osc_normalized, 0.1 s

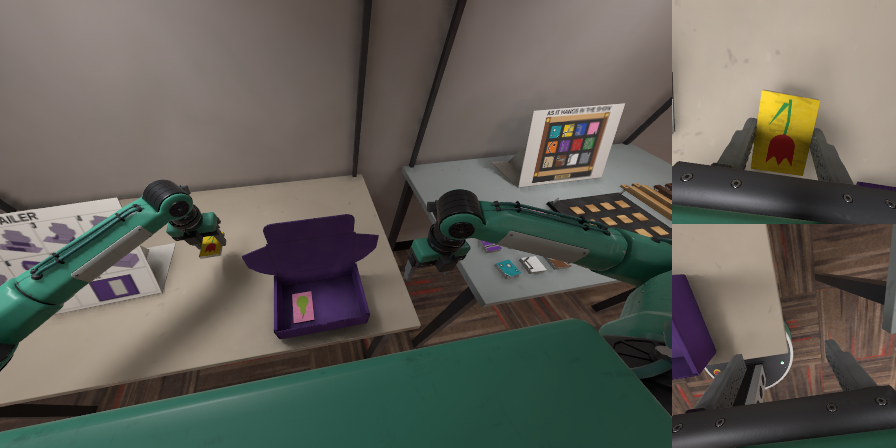R 361 -284 936, -3 -1 -100, 1 -100 1, 86. L 577 290 897, 14 0 -99, 2 -100 1, 57. Base. Camera 131 -13 1448, 64 -11 -76, -17 -99 0

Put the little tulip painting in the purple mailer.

[0.000, 0.000, 0.000, 0.000, 0.000, 0.000, -0.57, -0.146, 0.003, 0.005, -0.003, 0.005, -0.013, 0.12, 0.000, 0.000, 0.000]
